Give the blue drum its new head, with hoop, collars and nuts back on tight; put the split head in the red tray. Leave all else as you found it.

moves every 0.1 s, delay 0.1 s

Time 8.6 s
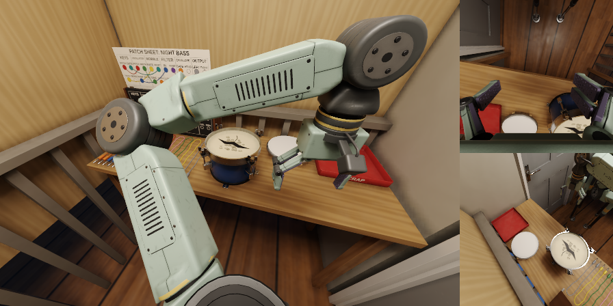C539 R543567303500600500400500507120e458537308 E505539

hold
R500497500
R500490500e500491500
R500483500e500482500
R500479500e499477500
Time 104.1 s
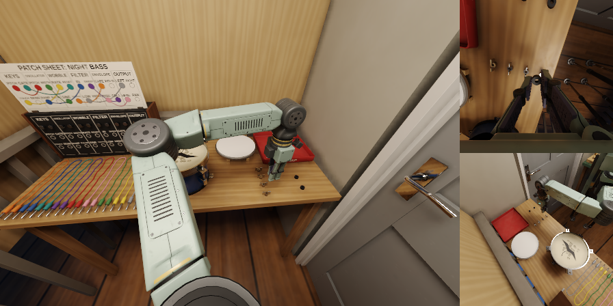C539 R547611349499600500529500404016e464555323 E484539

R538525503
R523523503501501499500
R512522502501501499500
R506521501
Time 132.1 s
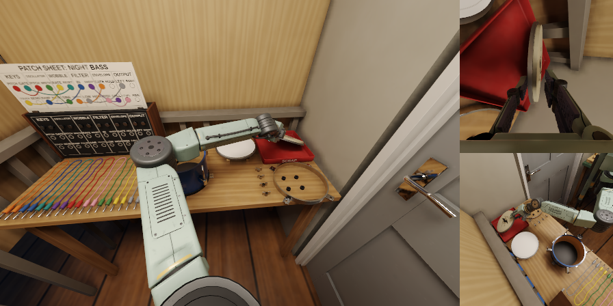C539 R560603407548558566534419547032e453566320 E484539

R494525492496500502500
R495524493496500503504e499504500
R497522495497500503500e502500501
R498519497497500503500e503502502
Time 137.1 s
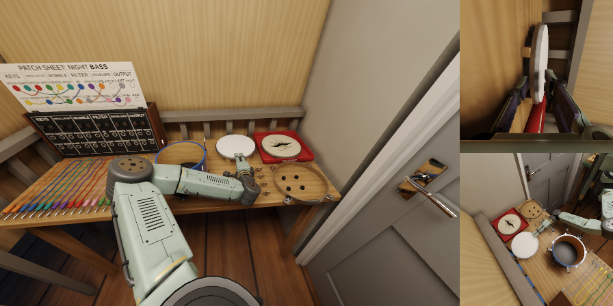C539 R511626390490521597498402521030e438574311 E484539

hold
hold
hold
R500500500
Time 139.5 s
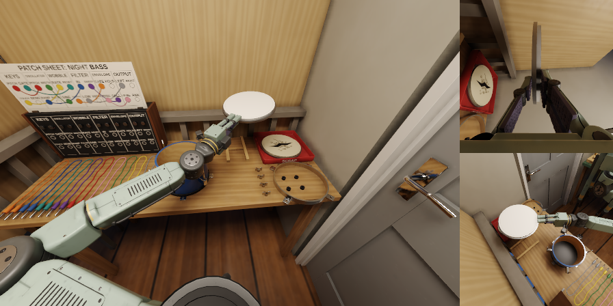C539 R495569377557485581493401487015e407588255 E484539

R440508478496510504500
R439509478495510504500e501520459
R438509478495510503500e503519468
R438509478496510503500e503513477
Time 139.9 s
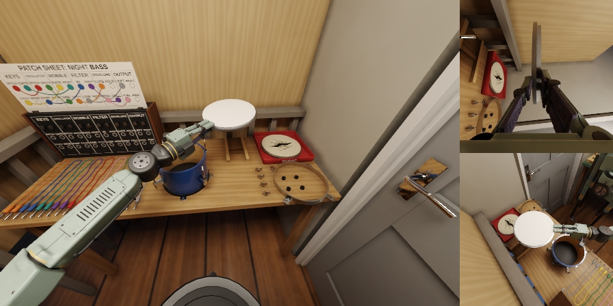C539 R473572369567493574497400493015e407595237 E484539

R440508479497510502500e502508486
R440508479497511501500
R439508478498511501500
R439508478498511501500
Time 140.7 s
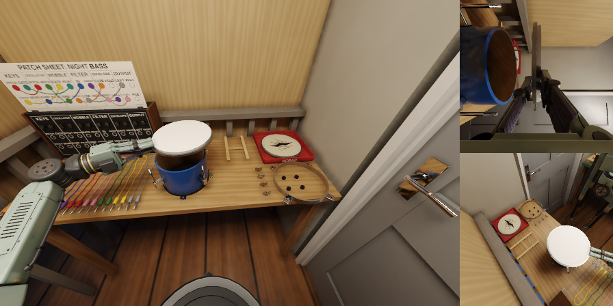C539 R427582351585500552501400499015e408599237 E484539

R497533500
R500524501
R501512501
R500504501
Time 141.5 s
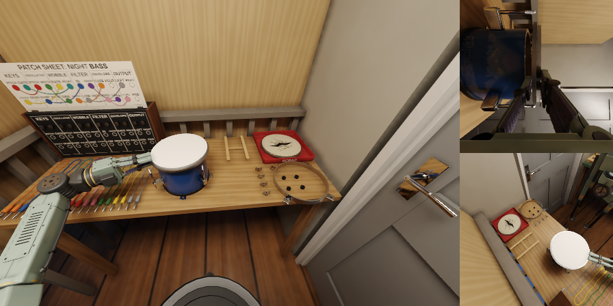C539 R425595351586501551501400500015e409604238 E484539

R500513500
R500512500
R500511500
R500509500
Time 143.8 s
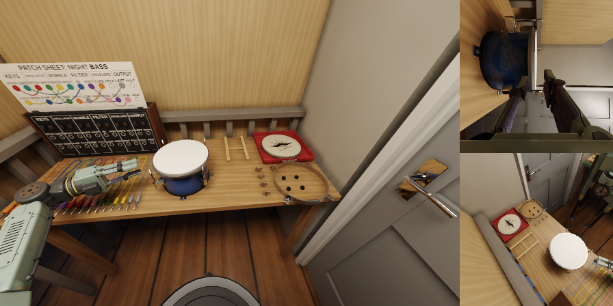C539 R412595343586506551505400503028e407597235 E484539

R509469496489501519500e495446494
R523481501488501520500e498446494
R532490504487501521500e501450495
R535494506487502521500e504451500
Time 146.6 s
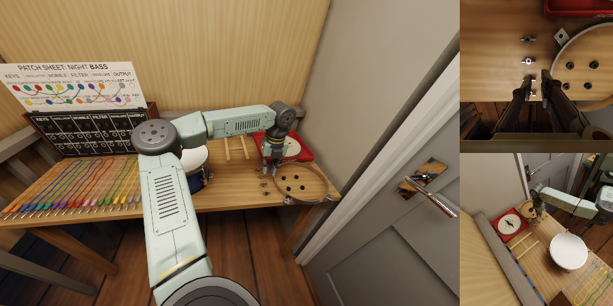C539 R545616359500600500600500509018e464555322 E484539

R511506497
R503502499
hold
hold
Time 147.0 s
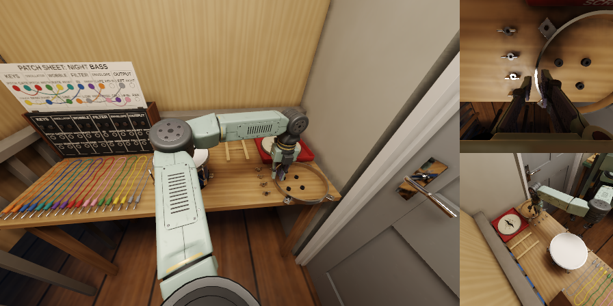C539 R550619357500600500600500509018e466555323 E484539

R500507500
R500516500
R500521500
R500519500500500500482
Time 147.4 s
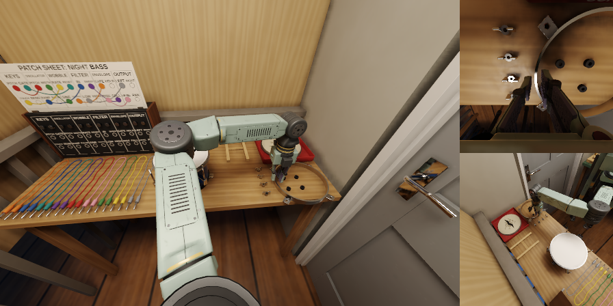C539 R550624357500600500600500510018e466558324 E484539

R500512500500500500500
hold
hold
R500500500
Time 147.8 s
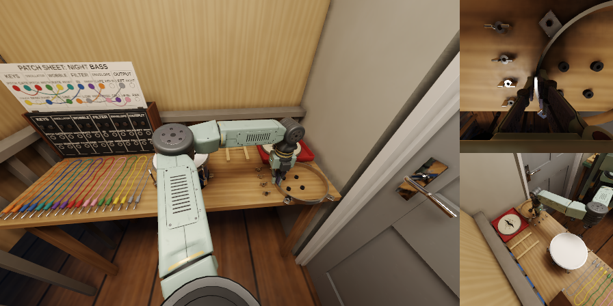C539 R550627357500600500600500510006e466559325 E484539

hold
hold
R500497500500500498500
R499492500500500496500
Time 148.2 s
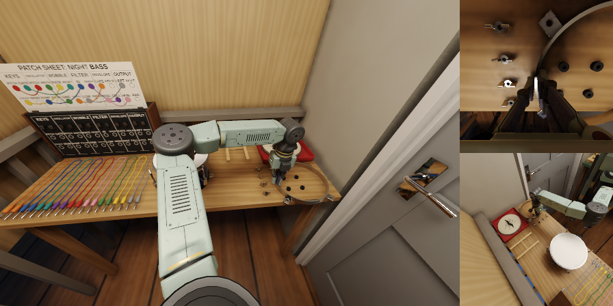C539 R550627357501600500600499510006e465559324 E484539

R499484500500500495500
R497477500
R487469501501500497500
R473463501
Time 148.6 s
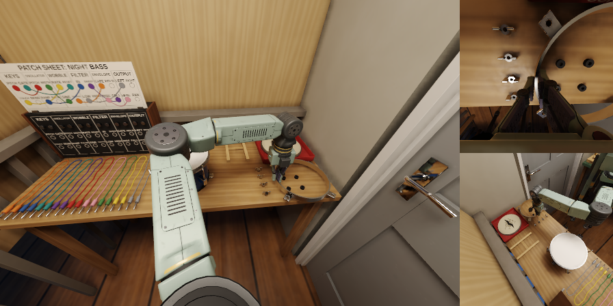C539 R547619357504600500599496509006e461556322 E484539

R458462502
R450464503
R446464504
R446465503e467493474
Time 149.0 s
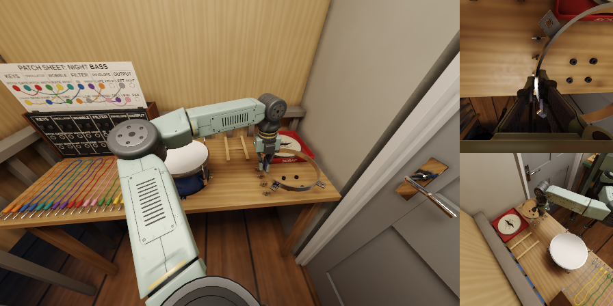C539 R526602358505600501599495509006e448550312 E484539

R446464503500499500500
R445464503
R445465503
R445466503
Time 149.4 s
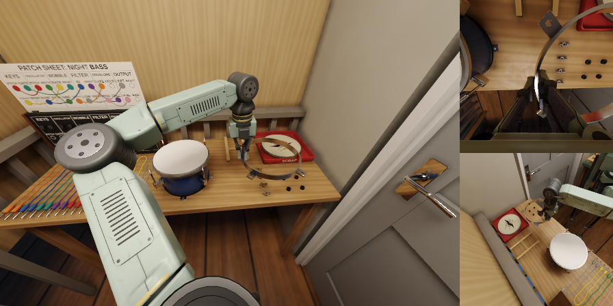C539 R506589359505600501599495510006e436547301 E484539

R442470503
R440477504
R437487504
R436493504
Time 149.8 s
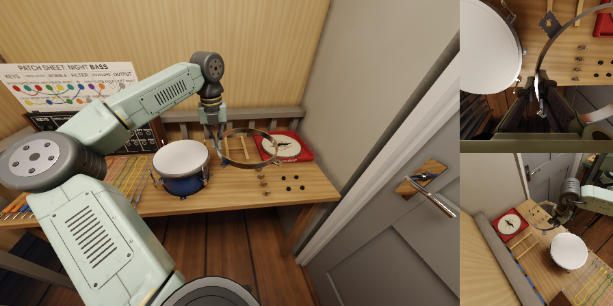C539 R478580361505600501599495510006e428546290 E484539

R435498504
R436499504
R435500504
R435500503
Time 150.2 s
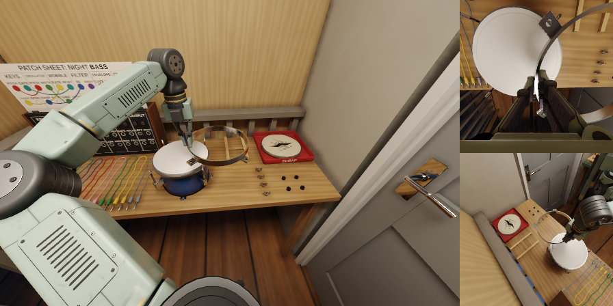C539 R455579362505600501599495510006e422549282 E484539

R436500503
R439500503e496497489
R445502503e498496492
R457504503e498500496
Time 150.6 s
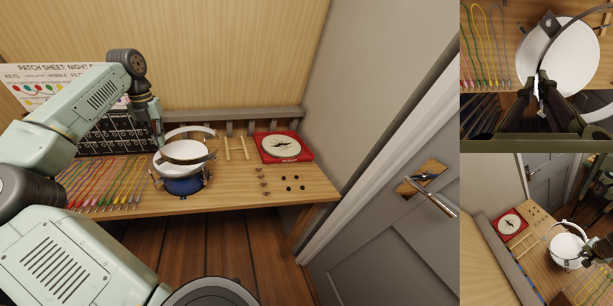C539 R430580363505600500599495510006e419549278 E484539

R475508502e497505499
R489512502e497506499
R498508501
hold
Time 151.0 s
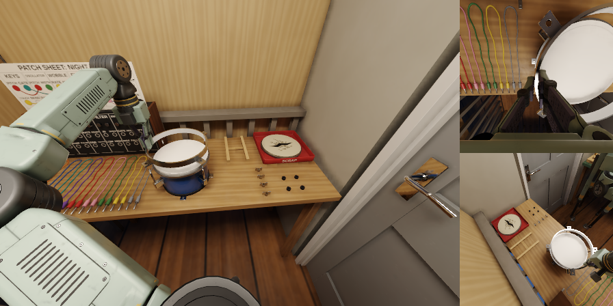C539 R423584363504600501599496510006e418551277 E484539

R501499500
R501499500500500498500
hold
R501500500500500498500
R501504500501500498500
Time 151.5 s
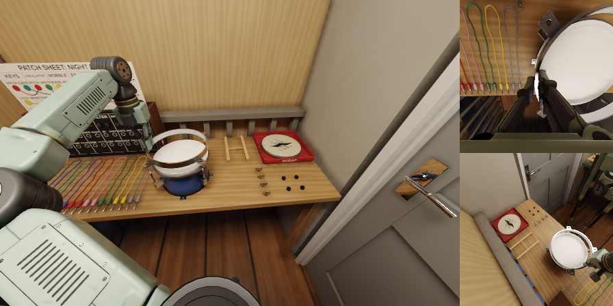C539 R423584363505600501599495510006e418551277 E484539

R501509500501500497500
R501512499
R500513499
R500512500
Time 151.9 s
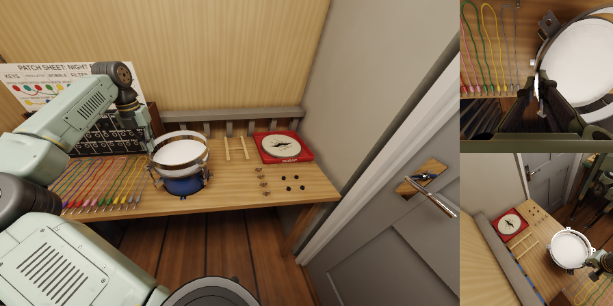C539 R423588363507600501599493510006e417554276 E484539

R500512500500500498500
R501512500
R500510500
R500505500
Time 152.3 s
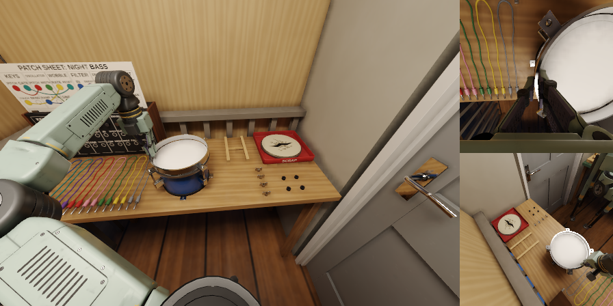C539 R423594363507600501599493510007e416556275 E484539

R500502500
hold
hold
R500502500499500500511
hold
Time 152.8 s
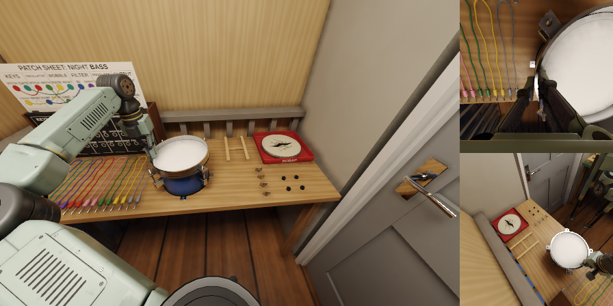C539 R423594363507600502599493510007e415557275 E484539

hold
R500500500
hold
hold
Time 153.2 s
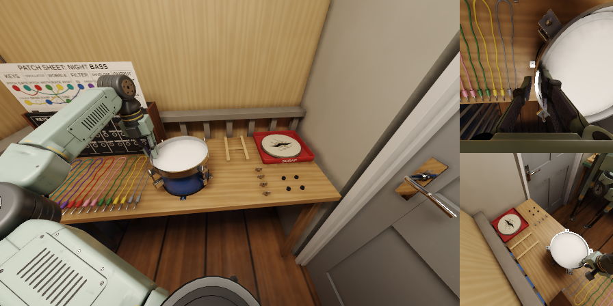C539 R423595363507600502599493510018e415557275 E484539

hold
hold
R501498500500500503500
R501496500501500506482
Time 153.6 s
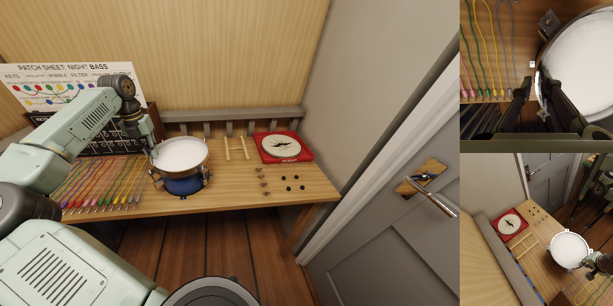C539 R423595363507600501599493510018e416556275 E484539

R501497500501500506500
R500499500
hold
hold
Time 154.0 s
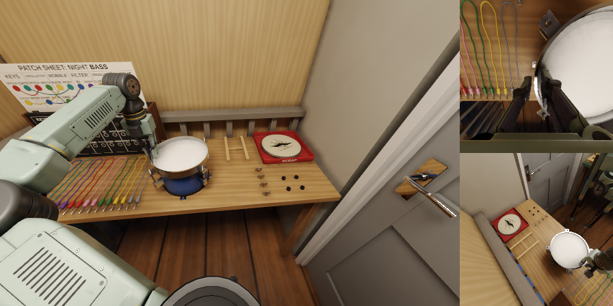C539 R424594363501600502599499510018e416555275 E484539

hold
hold
hold
hold
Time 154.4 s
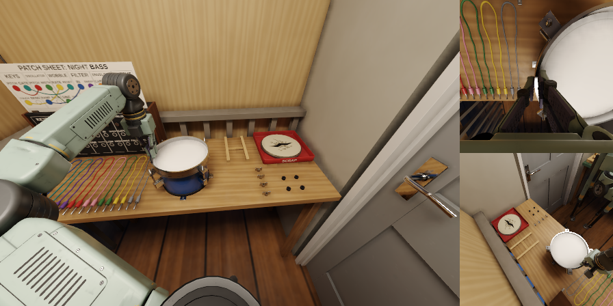C539 R424594363501600502599499510007e416555275 E484539

hold
hold
hold
hold
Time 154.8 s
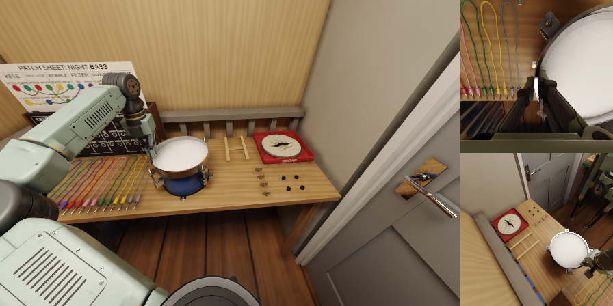C539 R424594363501600502599499510006e416555275 E484539

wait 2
R499501500499500499500
R499502500
R499503500498500498500
R499505500
hold
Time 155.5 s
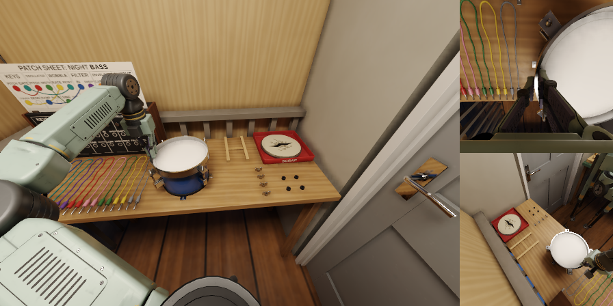C539 R423594364502600502600497510006e416555275 E484539

hold
hold
R500500500499499501500
R501497500500500501500
R500497500501500501500
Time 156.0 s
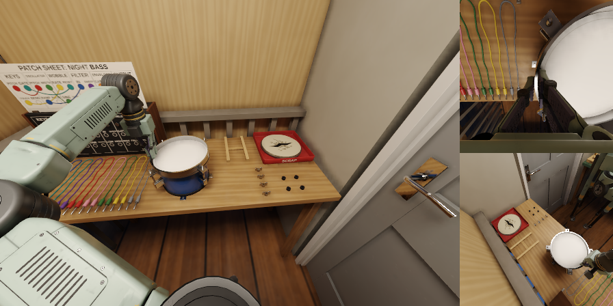C539 R423594363502600501599498510006e416555275 E484539

R499497501
R498500500500500499500
R499502501
R500503500499500498500
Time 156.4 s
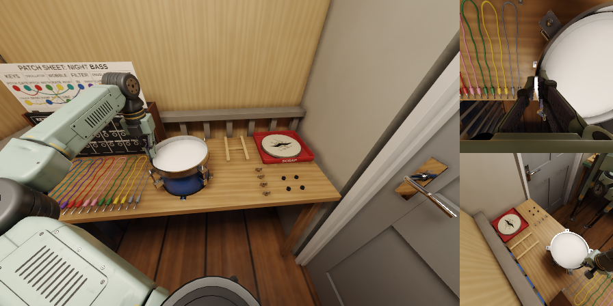C539 R423594363501600501599499510006e416555276 E484539

R500503500
hold
hold
hold
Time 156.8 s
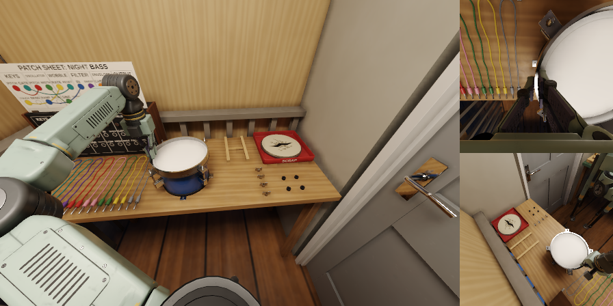C539 R423595364503600499599498510006e416555276 E484539

R500500500501500500512
hold
hold
hold
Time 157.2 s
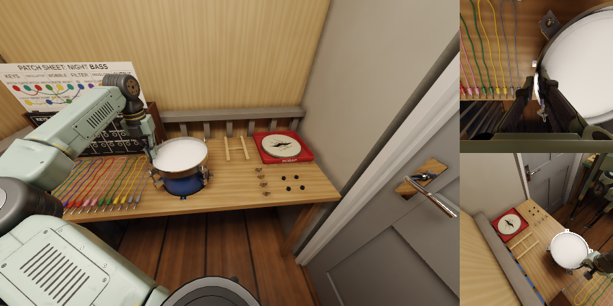C539 R423595364502600500599498510017e416555276 E484539

hold
hold
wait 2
R500492500
R502483500500501500510
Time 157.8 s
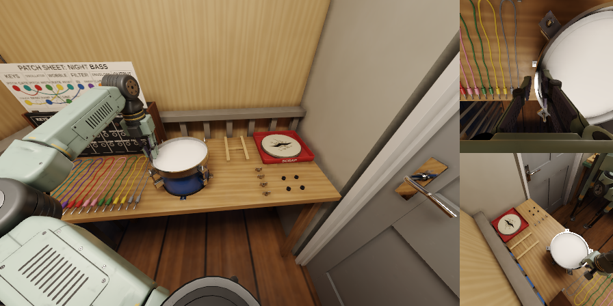C539 R423594363503600500599497510018e416555276 E484539

R512478501500503500500
R525480501500505500500
R542488501500509500500
R556496500500512500500
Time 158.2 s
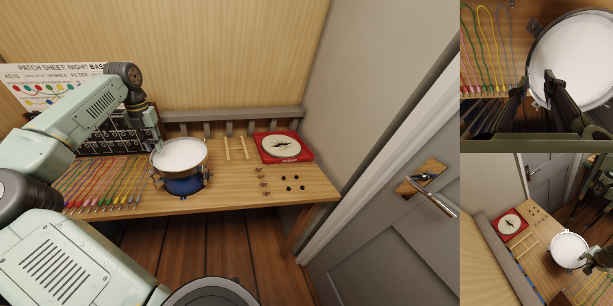C539 R432586364503600500600497503028e419551278 E484539

R566499500501514500500
R567500500500514500500
R568500501500515500500
R568500501500515500500
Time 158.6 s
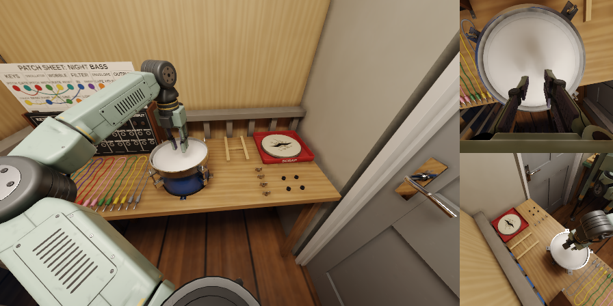C539 R460586364502600500598498482028e423549285 E484539

R567500501500514500500
R568501501500515500500
R566503501500514500500
R568507500500515500500
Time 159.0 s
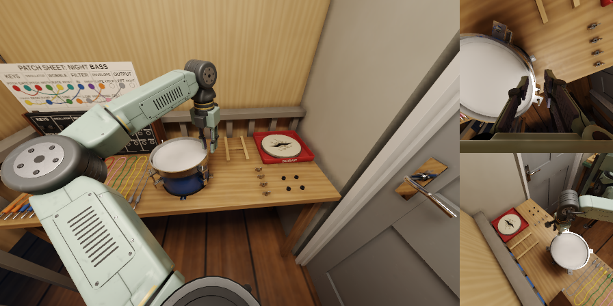C539 R487587365501600500593499463028e432547296 E484539

R567513500500514500500
R564520501501514499500e529510532
R561527501500513499500
R559531501500513500500
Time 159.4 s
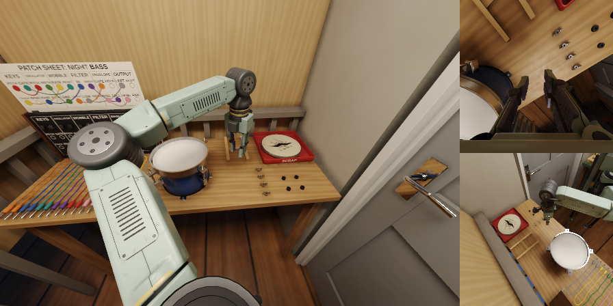C539 R517596365501600500582499443028e444550310 E484539

R558532500500513500500
R559532500501513500500
R559532500501512499500
R558531501501512499500
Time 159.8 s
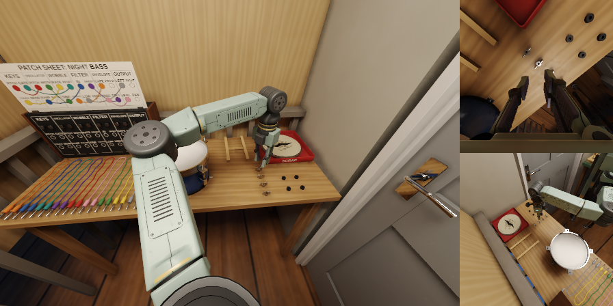C539 R538607365500600500572500431028e460555321 E484539

R557531501500512500500
R551528501500511500500
R540522501500509500500
R525513501501506499500
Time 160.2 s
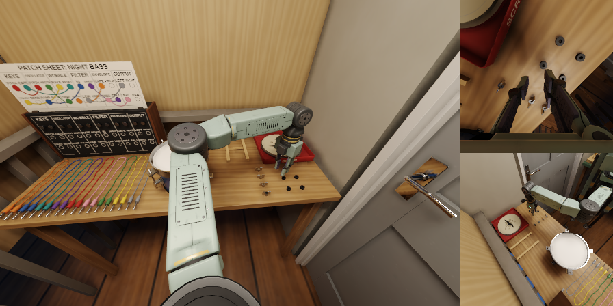C539 R561619365499600499560500420028e477561328 E484539

R511506501
hold
hold
R500499500500500500500
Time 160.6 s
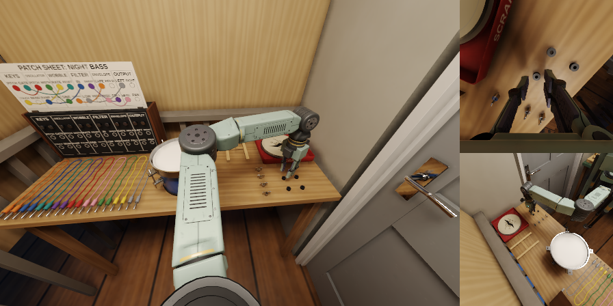C539 R562621366500600500558500419028e480562329 E484539

hold
R500501500
R499508500
R499515500
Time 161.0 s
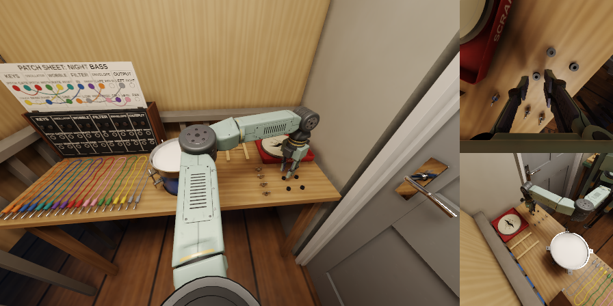C539 R562621366500600500558500419028e480563329 E484539

R499519499
R499518499500500500486
R500512500
R500505500
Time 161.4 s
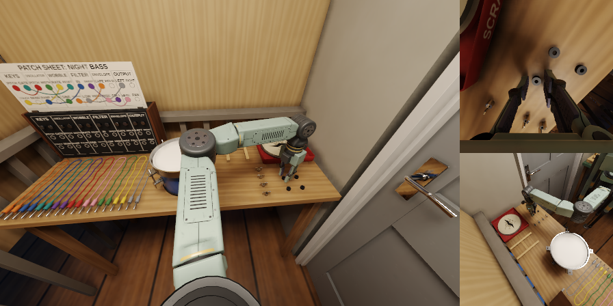C539 R562628365500600500558500419023e479566330 E484539

R500501500
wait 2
R500499500
R500493500
R499484501
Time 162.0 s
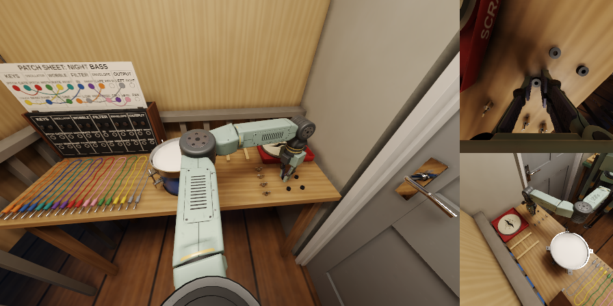C539 R562628365500600500558500419016e479566330 E484539

R493471503500498500500
R483462505500496500500
R467462510500493500500
R454468514500491500500
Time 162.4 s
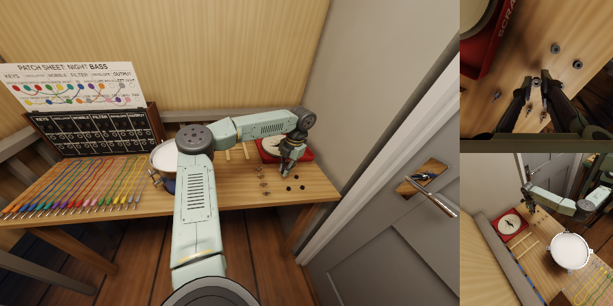C539 R558616367500600500561500421016e474559327 E484539

R447472516500489500500
R446474516500489500500
R445473516500489500500
R445473516499489501500e474493486
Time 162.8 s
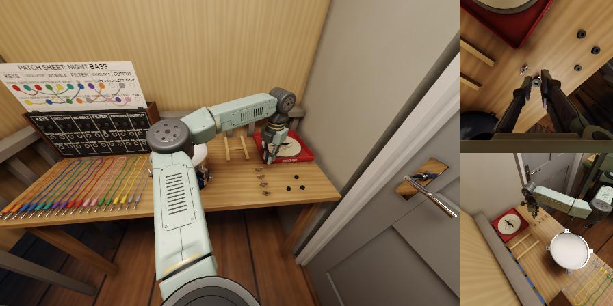C539 R536604373501600501573500431016e460554321 E484539

R446473516499489501500e477493486
R447474516500489500500
R446474517500488500500
R446475517500488501500
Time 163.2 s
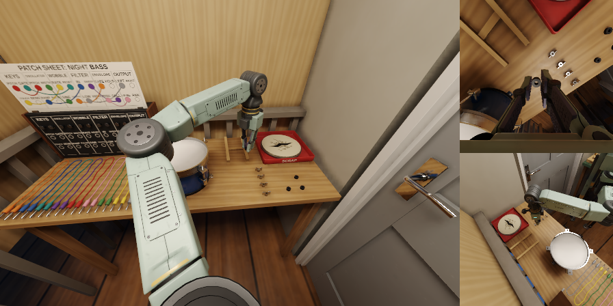C539 R513593380501600500583499444016e451551315 E484539

R445479517500489501500
R443484517500489501500
R442491517500488501500
R444496517500488501500
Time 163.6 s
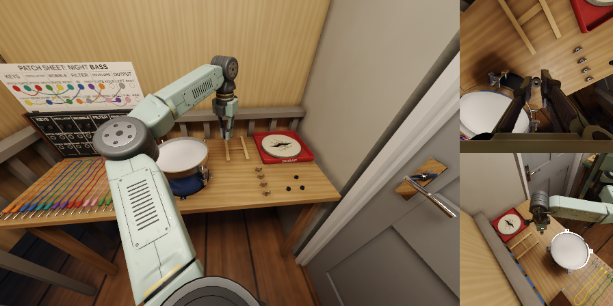C539 R490585387500600500591499458016e447548311 E484539

R453501514500490500500
R467506510501493500500
R482510506501496501500
R491512503
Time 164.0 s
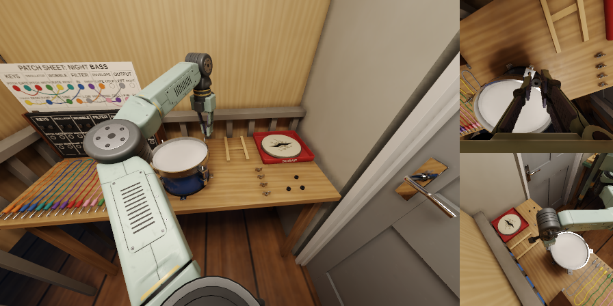C539 R472586392500600500596500471016e444550309 E484539

R498509501
hold
R501500500500500500500
hold
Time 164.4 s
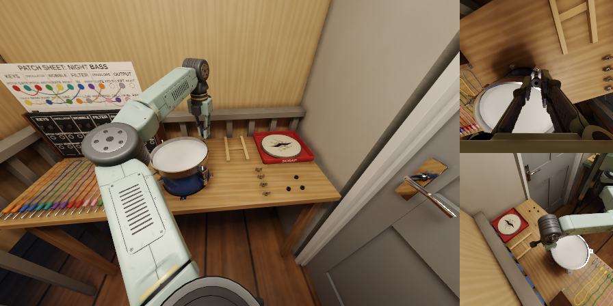C539 R471589392500600500596500471016e444551309 E484539

R500501500
R500504500
R500508500
R500510500
R500511500
